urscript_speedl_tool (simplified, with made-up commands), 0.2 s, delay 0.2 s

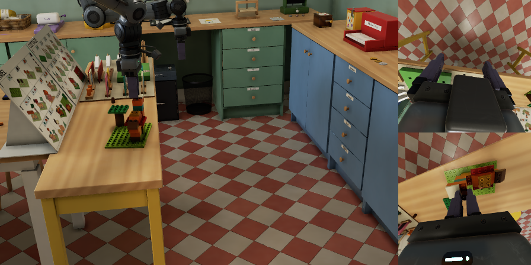R -235 483 1454, 0 100 0, -5 0 -100, 15. L -99 495 2014, 0 100 0, 9 0 -100, 94. Base. Camera 1389, -2 40 92, 100 4 0

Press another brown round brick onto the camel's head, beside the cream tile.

right: speedl(in_tool([-0.001, -0.002, 0.028, 0.00, 0.00, 0.00]), a=5)
right: rq_move(233)
left: speedl(in_tool([0.000, 0.000, 0.000, 0.00, 0.00, 0.00]), a=5)
left: rq_move(0)
set_base([0.000, 0.000, 0.00])
